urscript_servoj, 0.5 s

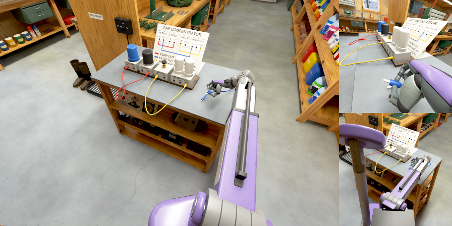R joints 31 91 152 44 -79 -36, 681 -196 944, -9 48 -87, 98 18 0, 0, tips 18 35 105, 20 59 104, 7 33 70, -8 29 65, -17 31 56. Torso joints 607. Base. Camera 33 157 1583, 64 -11 -76, -16 -99 0
servoj([0.5405, 1.5813, 0.152, 0.7762, -1.3837, -0.6215])
rq_move(255)
set_thumb([0.018, 0.035, 0.105])
set_index([0.020, 0.059, 0.104])
set_middle([0.007, 0.033, 0.070])
set_ring([-0.008, 0.029, 0.065])
set_little([-0.017, 0.031, 0.056])
set_torso([0.607])
set_base([0.000, 0.000, 0.0000])

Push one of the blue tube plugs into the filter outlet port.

servoj([0.4787, 1.6942, 0.067, 0.5783, -1.1572, -0.1722])
set_thumb([0.020, 0.053, 0.093])
set_index([0.023, 0.041, 0.091])
set_middle([0.007, 0.032, 0.071])
set_ring([-0.008, 0.029, 0.063])
set_little([-0.016, 0.031, 0.057])
set_base([0.000, 0.000, 0.0001])
